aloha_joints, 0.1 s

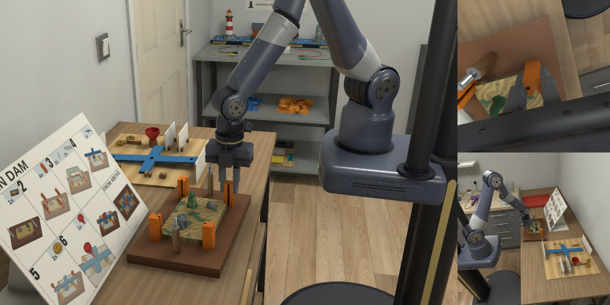R joints -37 43 99 0 38 -52, 389 246 918, 0 0 -100, -100 3 0, 21. Torso joints 585. Base. Camera 161 1254 1492, 20 -89 -42, -97 -22 1
[-0.643, 0.756, 1.725, -0.003, 0.664, -0.899, 0.19, 0.585, 0.000, 0.000, 0.000]

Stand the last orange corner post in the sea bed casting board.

[-0.644, 0.768, 1.725, -0.003, 0.652, -0.899, 0.00, 0.585, 0.000, 0.000, 0.000]
